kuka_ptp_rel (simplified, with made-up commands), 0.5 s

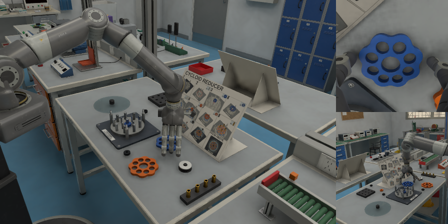R joints 8 71 -50 88 47 64 56, 515 -400 26, 0 1 -100, -90 -45 0, 126, tips 0 -75 176, 30 125 157, 0 74 178, -30 124 157. Torso joints 833. Base. Camera -371 -853 722, 77 41 -48, 48 -88 2

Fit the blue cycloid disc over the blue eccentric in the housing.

PTP_REL {A1 0.19, A2 0.50, A3 0.27, A4 -0.34, A5 0.34, A6 -0.29, A7 0.09}
GRIP(115.5)
SET_thumb({thumb_x 0.0, thumb_y 5.3, thumb_z 0.0})
SET_middle({middle_x 0.0, middle_y -5.4, middle_z 0.2})
